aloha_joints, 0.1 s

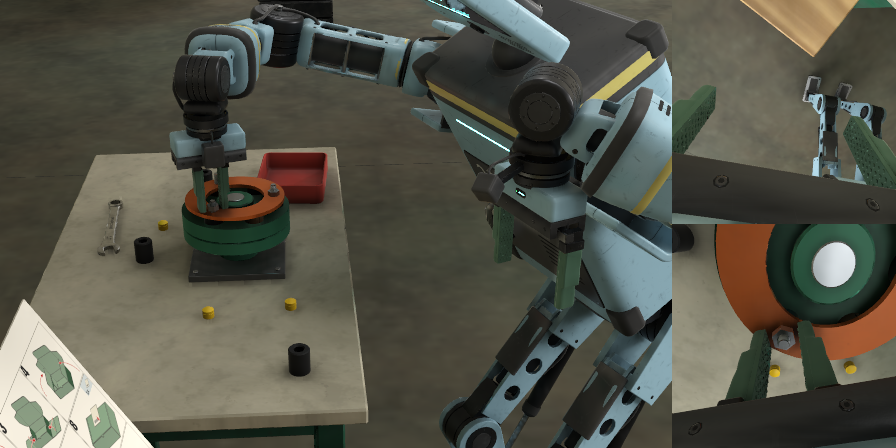R joints 134 38 -96 91 101 -93 149, 551 -207 135, 0 -1 -100, -99 10 0, 25. L joints 156 78 -93 118 -66 115 -134, 362 393 250, 0 0 -100, 0 -100 0, 110. Torso joints 377. Base. Camera 993 1224 817, -38 -82 -44, -90 43 -2
[2.729, 1.354, -1.623, 2.064, -1.149, 2.003, -2.341, 1.00, 2.333, 0.659, -1.683, 1.591, 1.768, -1.617, 2.598, 0.23, 0.377, 0.000, 0.000, 0.000]

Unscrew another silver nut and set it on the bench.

[2.729, 1.354, -1.623, 2.064, -1.149, 2.003, -2.341, 1.00, 2.332, 0.660, -1.682, 1.591, 1.768, -1.617, 2.596, 0.23, 0.377, 0.000, 0.000, 0.000]
